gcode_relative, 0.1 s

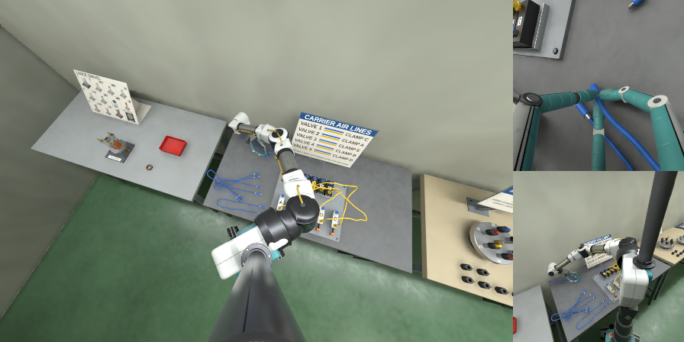R 491 -341 29, -67 -26 -70, 65 26 -72, 3, tips 0 -9 199, 6 4 200, -6 4 199. Base. Head -28 69. Camera 28 -34 1137, 32 -16 -93, -46 -89 0

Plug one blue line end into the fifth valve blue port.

G91 G1 X-0.1 Y-0.1 Z6.9 A0.0 B0.0 C0.0 S14.9
M100 (thumb) 0.0 -2.3 1.6
M100 (index) 2.8 1.8 2.8
M100 (middle) -3.8 1.8 2.8
